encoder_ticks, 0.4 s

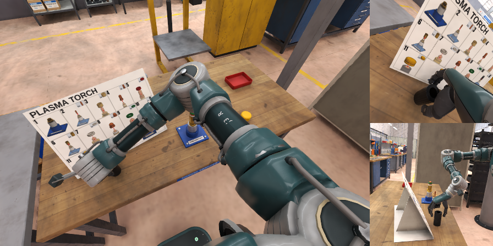R joints 82 5 -115 102 39 -79 113, 465 131 66, 0 0 -100, 100 1 0, 56, tips 15 11 124, 24 82 126, 6 82 125, -10 41 62, -22 40 57. Torso joints 764. Base. Head -24 53. Camera 122 -31 657, 55 -24 -80, -40 -92 0
2985,2102,743,3206,2492,1155,3329,56,15,11,124,24,82,126,6,82,125,-10,41,62,-22,40,57,764,0,0,2048,1779,2647

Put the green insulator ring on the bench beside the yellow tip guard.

2990,2104,748,3212,2497,1151,3327,56,15,12,124,24,82,126,7,83,125,-10,40,65,-22,40,58,764,0,0,2048,1779,2646
